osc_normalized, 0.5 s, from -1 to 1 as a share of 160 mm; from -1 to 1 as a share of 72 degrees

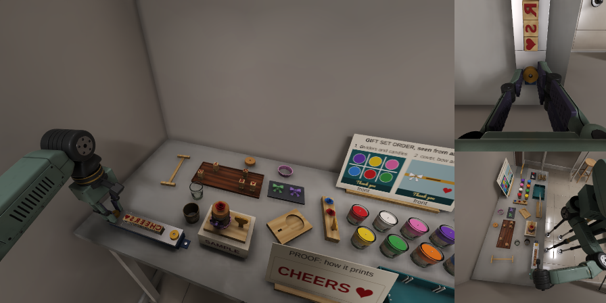R 434 456 51, 0 0 -100, -100 -1 0, 23. Base. Camera 237 28 538, 74 26 -62, 33 -94 0

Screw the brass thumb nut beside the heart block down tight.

[-0.001, -0.003, 0.002, -0.002, 0.001, -0.720, 0.71, 0.000, 0.000, 0.000]
